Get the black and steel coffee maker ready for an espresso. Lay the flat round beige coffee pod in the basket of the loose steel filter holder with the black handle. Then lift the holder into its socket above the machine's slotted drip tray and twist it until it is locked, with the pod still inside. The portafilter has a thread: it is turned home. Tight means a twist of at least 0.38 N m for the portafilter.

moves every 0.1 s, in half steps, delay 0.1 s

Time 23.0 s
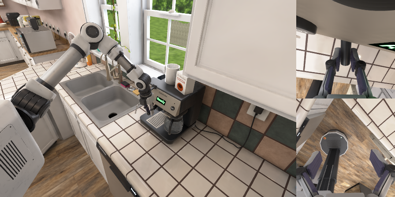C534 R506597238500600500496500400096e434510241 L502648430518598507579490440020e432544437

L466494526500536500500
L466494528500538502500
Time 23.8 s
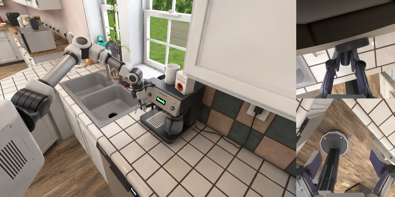C534 R506597238500600500496500400096e434510240 L493648441519598497540490409020e410564455

L489494516502516500500
L490494512502512500500
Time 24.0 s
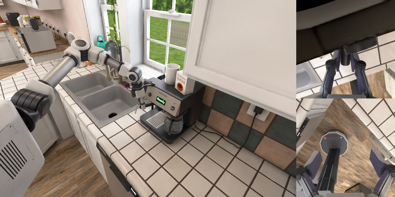C534 R506597238500600500496500400096e434510240 L492648443519598496535490407020e408566456

L490494510502510500500
L492494511
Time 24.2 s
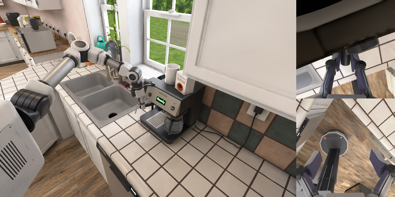C534 R507597237500600500496500400096e434510240 L492648443519598496533490406020e408568457

R493496503
hold
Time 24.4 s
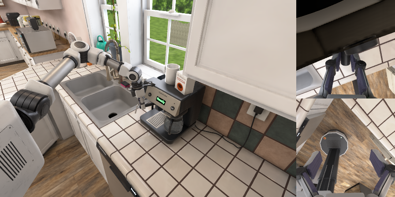C534 R506597237500600500496500400096e434510241 L492648443519598496533490406020e408568457

L493494507502504500500
hold
